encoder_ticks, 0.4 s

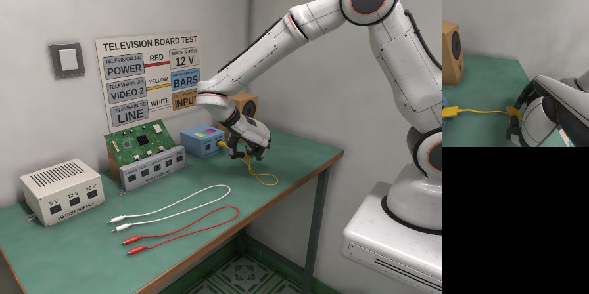R joints -18 28 102 -59 93 139, 561 11 46, 22 -16 -96, -64 -77 -1, 5, tips 24 47 154, 25 84 157, 9 64 89, -15 61 80, -31 60 73. Torso joints 464. Base. Camera 45 789 508, 57 -71 -41, -78 -63 0
1842,2367,3208,1382,3111,3634,5,24,47,154,25,84,157,9,64,89,-15,61,80,-31,60,73,464,0,0,2048

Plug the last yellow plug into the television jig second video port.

1756,2417,3128,1358,3085,3578,0,25,52,152,26,79,155,9,63,89,-15,61,79,-30,59,73,464,0,0,2048
